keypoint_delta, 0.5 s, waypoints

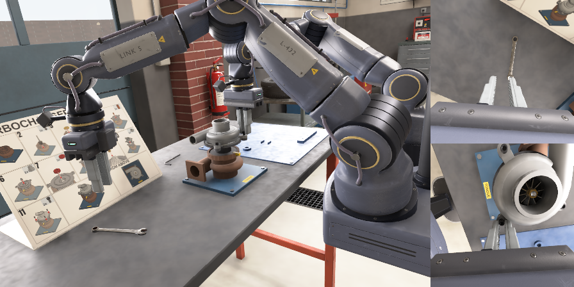R 64 257 875, 0 100 0, -74 0 67, 9. L -263 256 579, 0 100 1, 21 -1 98, 22. Base. Camera 394, -3 32 95, 100 10 0

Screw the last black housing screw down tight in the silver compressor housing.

R502501493472499495530500503 L500500500 B500500500
